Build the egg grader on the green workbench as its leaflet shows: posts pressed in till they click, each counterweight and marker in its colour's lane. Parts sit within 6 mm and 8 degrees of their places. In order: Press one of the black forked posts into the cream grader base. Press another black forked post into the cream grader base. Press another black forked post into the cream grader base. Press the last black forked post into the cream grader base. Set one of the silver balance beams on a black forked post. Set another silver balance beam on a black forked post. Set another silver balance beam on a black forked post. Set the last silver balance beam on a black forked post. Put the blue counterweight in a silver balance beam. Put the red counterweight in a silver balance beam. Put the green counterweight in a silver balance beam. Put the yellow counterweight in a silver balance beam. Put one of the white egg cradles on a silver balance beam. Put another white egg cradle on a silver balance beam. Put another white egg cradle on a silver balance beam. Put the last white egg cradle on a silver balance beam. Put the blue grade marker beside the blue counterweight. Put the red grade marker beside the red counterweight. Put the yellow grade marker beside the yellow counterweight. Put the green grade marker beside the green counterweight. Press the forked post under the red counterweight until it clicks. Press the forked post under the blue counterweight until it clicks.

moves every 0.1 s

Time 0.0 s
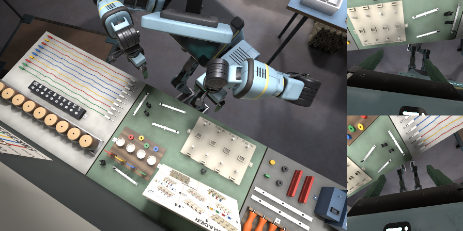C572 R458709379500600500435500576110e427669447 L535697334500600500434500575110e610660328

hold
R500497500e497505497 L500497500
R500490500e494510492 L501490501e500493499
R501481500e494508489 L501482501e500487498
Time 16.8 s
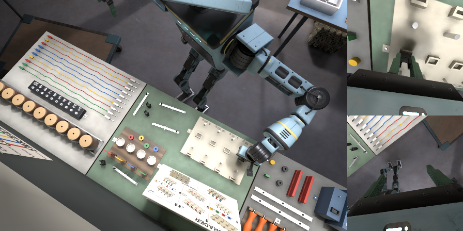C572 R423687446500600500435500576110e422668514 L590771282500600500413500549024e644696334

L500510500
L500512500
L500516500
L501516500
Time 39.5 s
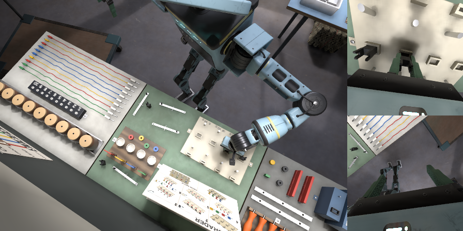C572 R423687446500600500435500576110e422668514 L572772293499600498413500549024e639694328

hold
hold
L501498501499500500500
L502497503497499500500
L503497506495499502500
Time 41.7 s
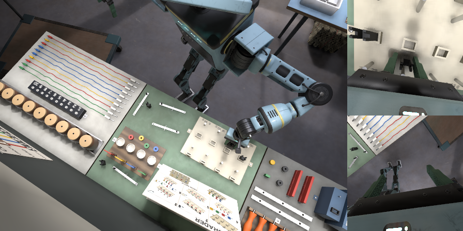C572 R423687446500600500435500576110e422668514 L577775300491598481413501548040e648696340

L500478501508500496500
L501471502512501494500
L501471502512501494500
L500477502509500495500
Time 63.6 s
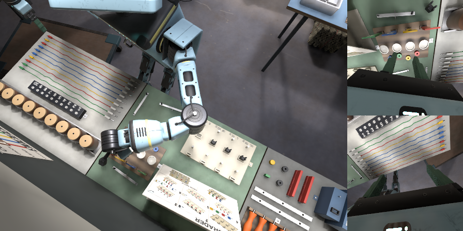C572 R344687424500600500422500563110e332668491 L442735288502600501438500579043e519682309

L445509482499517500500e442502497
L446515482499517500500e440506501
L447521482499517501500e440511505
L453528483499515501500e444516509
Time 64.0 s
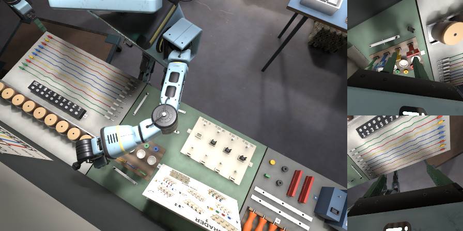C572 R344687424500600500422500563110e332668491 L419742281501600501460500592043e493684309

L461534486499512500500e451519513
L472540489499508500500e460522513
L481542492499505500500e470523512
L490536494
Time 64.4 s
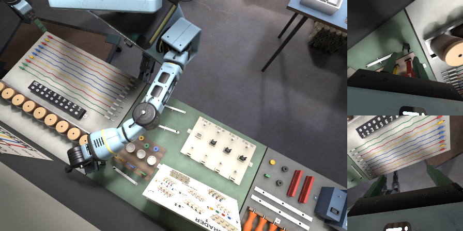C572 R344687424500600500422500563110e332668491 L407758277502600501471500596043e474693314

L496528497
L500515498
hold
hold
L500500500
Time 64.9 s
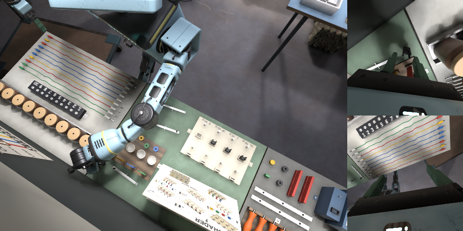C572 R344687424500600500422500563110e332668491 L407763276501600500471500596043e471697316

hold
L499501501
L498504503
L498509503501499501500
L499514501
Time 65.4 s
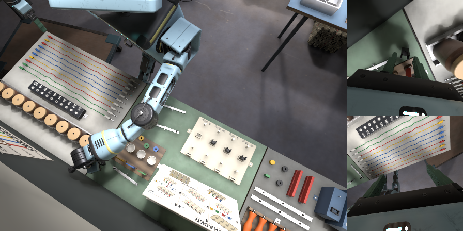C572 R344687424500600500422500563110e332668491 L406766277501600501470500595043e471698316

L500518500500500500500
L500518500
L500515500
L500510500
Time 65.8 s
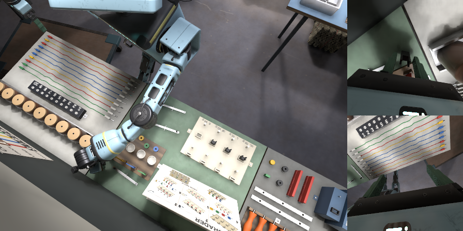C572 R344687424500600500422500563110e332668491 L406772277501600501470500595043e470702317

L500506500
L500503500500500500460
L500501500500500500460
L500500500500500500460
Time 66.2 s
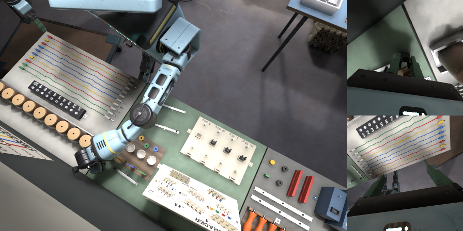C572 R344687424500600500422500563110e332668491 L406774277501600501470500595026e469703318

hold
L501498500
L501487500
L501472500
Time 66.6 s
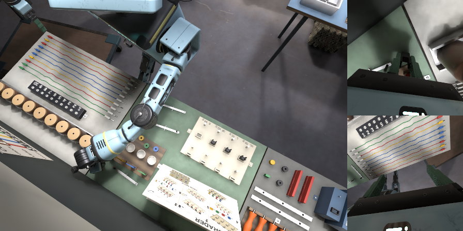C572 R344687424500600500422500563110e332668491 L406770277501600500470500595024e470702317

L505457500500498500500e515474490
L512448500500497500500e522469488
L521447500500496500500e531470487
L529452501501495500500e537474487
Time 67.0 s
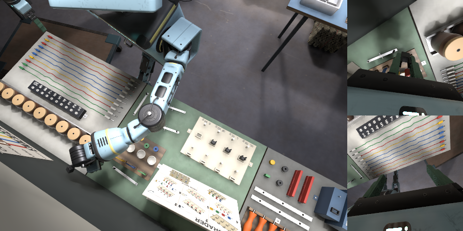C572 R344687424500600500422501563110e332668491 L411751277501600499466501594024e480690312

L538463501501493500500e544480488
L546470501501492500500e550484490
L554479501501491500500e556489493
L559489502501491500500e561494497
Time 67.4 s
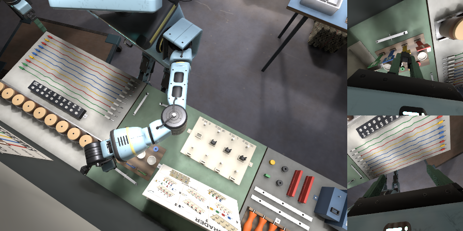C572 R344687424500600500422501563110e332668491 L434737278500600500454500589024e502683308

L561495502501491500500
L562499503501490499500
L562500506500490499500
L560501509500490500500
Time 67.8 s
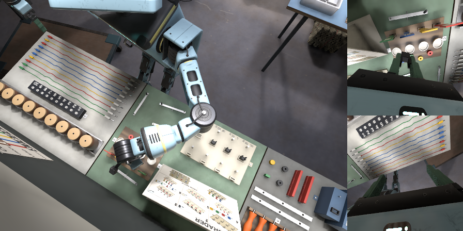C572 R344687424500600500422501563110e332668491 L460737280501600499442501581024e528683310

L560501512501490500500
L560501515501490500500
L559500518501491500500
L558500521501491499500
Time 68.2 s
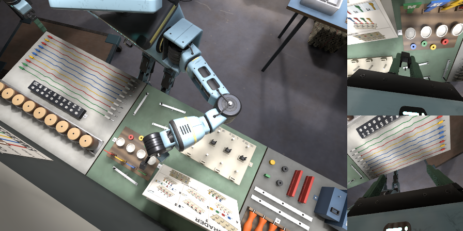C572 R344687424500600500422501563110e332668491 L483737285500600500432500573024e552686320

L556500524500490499500
L555501527500490500500
L554502529501490500500
L553505530501491500500e539512547
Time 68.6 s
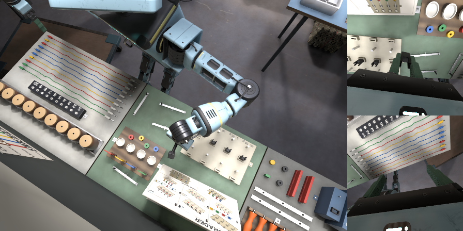C572 R344687424500600500422501563110e332668491 L510737299500600500421500561024e572689338

L550511529501491499500e535514550
L548518528501492500500e529513552
L542526524500494500500e523509549
L535535520500495499500e516507541
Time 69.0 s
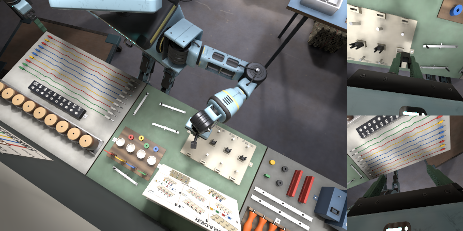C572 R344687424500600500422501563110e332668491 L527745309500600500415500553024e585695360

L524541514500497499500e510505529
L515544509500498500500
L507537504
L503526501
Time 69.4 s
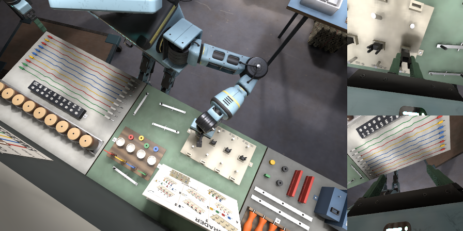C572 R344687424500600500422500563110e332668491 L535762313500600501413500550024e588696368

L501513500
L500504500
hold
hold
L500503500
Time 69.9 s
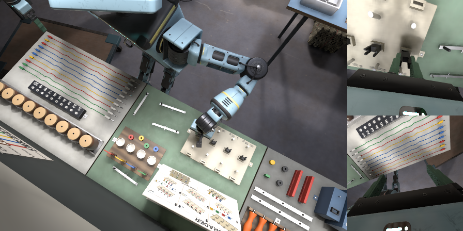C572 R344687424500600500422500563110e332668491 L535766313500600500413500550024e588695368

L500506500500499500500
L500508501
L500508500
L500509500e499503498
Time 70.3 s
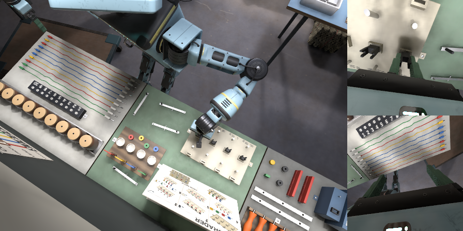C572 R344687424500600500422500563110e332668491 L535769314500600500413500549024e587695367

L500509500e499503498
L500509500e499502498
L500509500
L500513500
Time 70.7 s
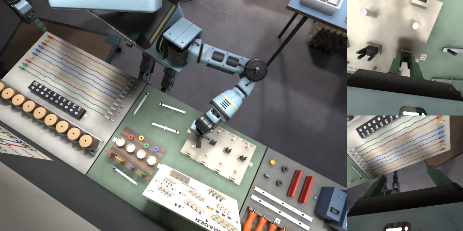C572 R344687425500600500422501563110e332668491 L535771314500600500413500549024e587696367

L500515500
L500516500
hold
hold
L500508500
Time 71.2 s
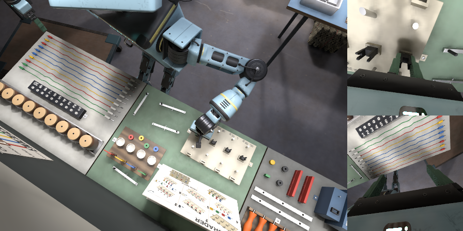C572 R344687425501600500422501563110e332668491 L535772313500600499413500549024e587696366

L500504500
L500500500
L500498500
L500497500
hold
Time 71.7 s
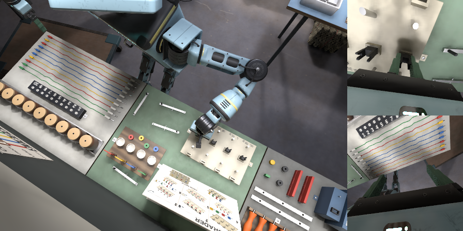C572 R344687424500600500422500563110e332668491 L535772313500600500413500549024e587696367

hold
L500497500501500500516
hold
hold
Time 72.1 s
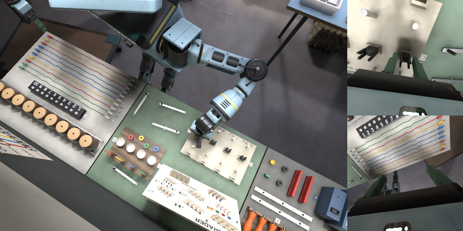C572 R344687424500600500422500563110e332668491 L535771313500600500413500549040e587695367

hold
L499494500
L499481500e501502504
L497466500e502502506
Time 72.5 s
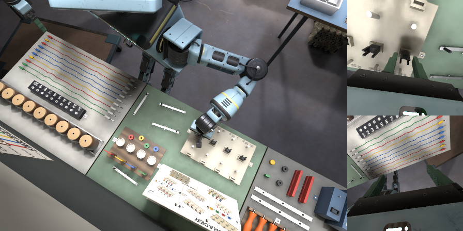C572 R344687424500600500422500563110e332668491 L535765313500600500413500549040e587696367

L493454498500502500500e500500500
L487451494500505500500e497500490
L480452490500509500500e492498477
L472458486501513499500e487494464
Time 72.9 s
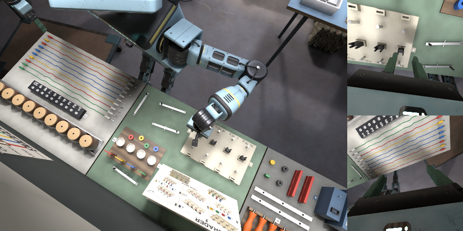C572 R344687424500600500422500563110e332668491 L528744310500600500418500557040e586696364

L463463482501517500500e481491455
L456470479501521500500e475489450
L451476476500523500500e469487449
L448482474500524500500e463486449
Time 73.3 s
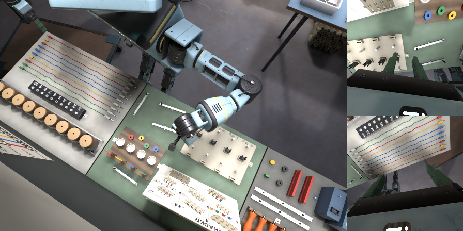C572 R344687424500600500422500563110e332668491 L512733302500600501437500577040e576691343

L446486474500524500500
L445491473500524500500
L444495473499524501500
L445498473499523501500
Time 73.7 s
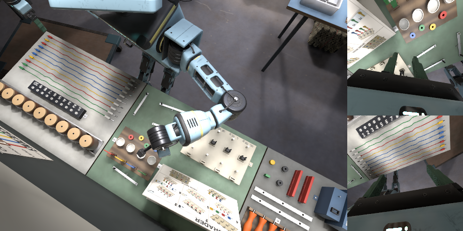C572 R344687424500600500422500563110e332668491 L485728289500600501473499596040e556685323

L446501473499523500500e450489471
L446504473500524500500
L446507473499524500500
L446512473499523500500
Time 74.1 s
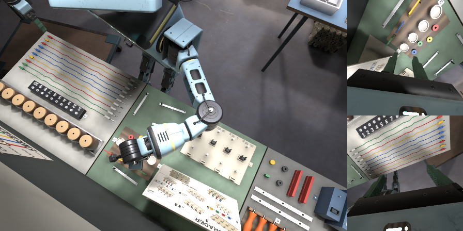C572 R344687424500600500422500563110e332668491 L461730277501600501509499600040e533682312

L447516473499523501500
L452522475499523501500
L455529476499522500500e444508495
L462534479499519500500
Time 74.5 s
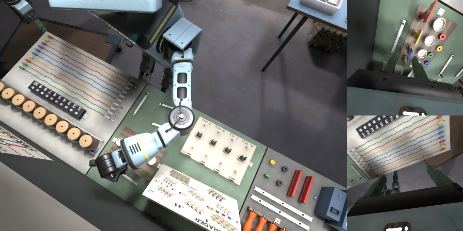C572 R344687424500600500422500563110e332668491 L440741267501600501541498591040e508685308

L467540482499516500500
L477544486499512500500
L484548490499508500500
L492543493499504500500
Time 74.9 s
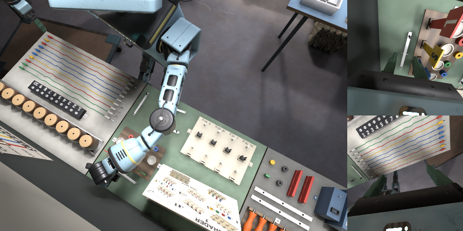C572 R344687424500600500422500563110e332668491 L430760262501600502555498583040e490694309

L497535496
L501522498
hold
L501502499
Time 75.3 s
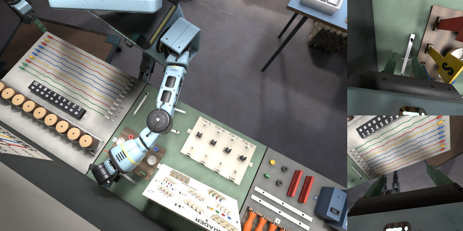C572 R344687424500600500422500563110e332668491 L430767262501600501556498583040e487699311

hold
hold
hold
L500509500499500501500
L500518501
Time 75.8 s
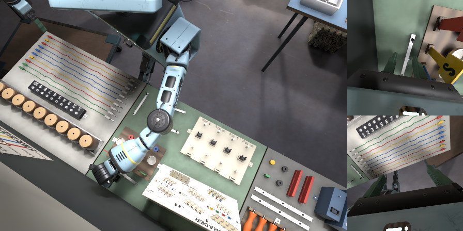C572 R344687424500600500422500563110e332668491 L429769262501600500556500583040e487700311

L501522501
L500519500e494506502
L500516500
L499510500
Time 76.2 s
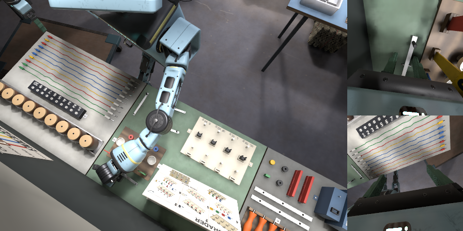C572 R344687424500600500422500563110e332668491 L430777262500600500556500583040e486704312

L500506500
L500503499500500500460
hold
hold
